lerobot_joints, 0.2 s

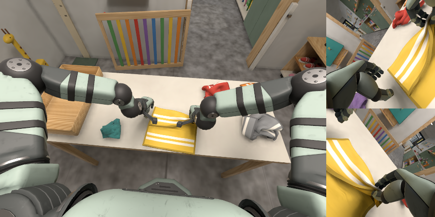R joints 102 22 52 117 54 42 -2, 464 -101 62, 0 1 -100, 100 2 0, 11, tips 13 27 105, 17 50 106, 4 52 106, -11 46 103. L joints 101 33 58 119 48 39 -26, 472 106 86, 1 0 -100, -97 22 -1, 44, tips 12 -11 104, 18 -67 105, 3 -67 105, -11 -68 102. Torso joints 748. Base. Head 5 58. Camera 124 6 687, 52 5 -85, 9 -100 0
{"right_j1.pos": 101.7, "right_j2.pos": 21.7, "right_j3.pos": 52.0, "right_j4.pos": 116.8, "right_j5.pos": 53.6, "right_j6.pos": 41.6, "right_j7.pos": -1.8, "right_grip.pos": 14, "right_thumb_x.pos": 13.0, "right_thumb_y.pos": 27.1, "right_thumb_z.pos": 104.9, "right_index_x.pos": 17.4, "right_index_y.pos": 50.0, "right_index_z.pos": 105.8, "right_middle_x.pos": 3.6, "right_middle_y.pos": 51.9, "right_middle_z.pos": 105.5, "right_ring_x.pos": -10.8, "right_ring_y.pos": 45.8, "right_ring_z.pos": 102.7, "left_j1.pos": 100.9, "left_j2.pos": 32.6, "left_j3.pos": 58.2, "left_j4.pos": 118.8, "left_j5.pos": 47.6, "left_j6.pos": 38.8, "left_j7.pos": -26.3, "left_grip.pos": 54, "left_thumb_x.pos": 12.3, "left_thumb_y.pos": -10.8, "left_thumb_z.pos": 104.1, "left_index_x.pos": 17.6, "left_index_y.pos": -67.2, "left_index_z.pos": 105.1, "left_middle_x.pos": 3.1, "left_middle_y.pos": -67.4, "left_middle_z.pos": 105.4, "left_ring_x.pos": -10.7, "left_ring_y.pos": -68.3, "left_ring_z.pos": 101.7, "t1.pos": 748.2, "forward.pos": 0.0, "left.pos": 0.0, "turn_left.pos": 0.0, "pan.pos": 5.1, "tilt.pos": 58.1}

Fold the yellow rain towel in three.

{"right_j1.pos": 99.9, "right_j2.pos": 21.0, "right_j3.pos": 51.1, "right_j4.pos": 115.3, "right_j5.pos": 53.4, "right_j6.pos": 43.3, "right_j7.pos": -0.2, "right_grip.pos": 12, "right_thumb_x.pos": 13.0, "right_thumb_y.pos": 28.3, "right_thumb_z.pos": 104.7, "right_index_x.pos": 17.4, "right_index_y.pos": 48.1, "right_index_z.pos": 105.8, "right_middle_x.pos": 3.6, "right_middle_y.pos": 51.4, "right_middle_z.pos": 105.5, "right_ring_x.pos": -10.7, "right_ring_y.pos": 44.4, "right_ring_z.pos": 102.6, "left_j1.pos": 101.0, "left_j2.pos": 32.7, "left_j3.pos": 58.2, "left_j4.pos": 118.8, "left_j5.pos": 47.6, "left_j6.pos": 38.8, "left_j7.pos": -26.3, "left_grip.pos": 55, "left_thumb_x.pos": 12.4, "left_thumb_y.pos": -10.7, "left_thumb_z.pos": 104.1, "left_index_x.pos": 17.6, "left_index_y.pos": -66.6, "left_index_z.pos": 105.1, "left_middle_x.pos": 3.2, "left_middle_y.pos": -67.2, "left_middle_z.pos": 105.4, "left_ring_x.pos": -10.7, "left_ring_y.pos": -68.4, "left_ring_z.pos": 101.7, "t1.pos": 748.2, "forward.pos": 0.0, "left.pos": 0.0, "turn_left.pos": 0.0, "pan.pos": 5.1, "tilt.pos": 58.1}
